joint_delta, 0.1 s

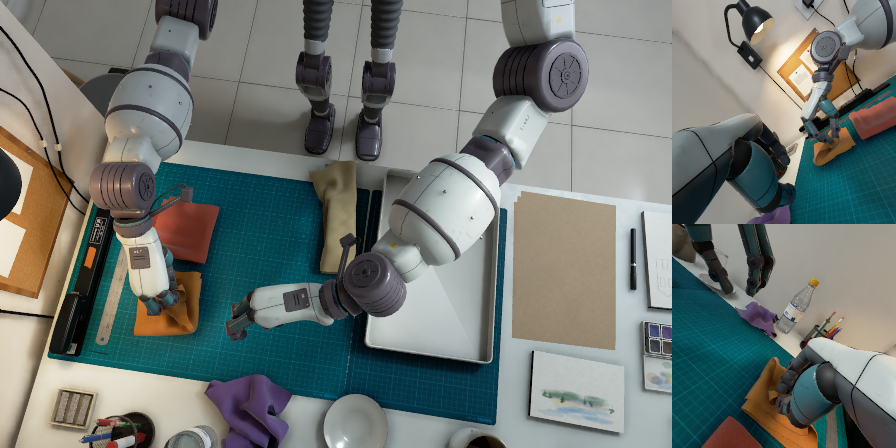R joints 36 14 -4 85 23 -60 -10, 804 -269 34, 13 3 -99, 97 20 14, 0, tips 22 51 150, 30 70 153, 6 73 153. L joints 67 21 -60 64 -70 34 105, 855 -72 123, 31 -43 -85, -23 83 -51, 30, tips 21 -32 153, 30 -83 155, 6 -83 155. Torso joints 527. Base. Camera 924 78 1038, -29 -3 -96, -14 99 1

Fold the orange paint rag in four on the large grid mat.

R487500504510504527495499t500503499i500496499m500499500 L500500500500500500500499t500499500i500501500m500500500 B500500500
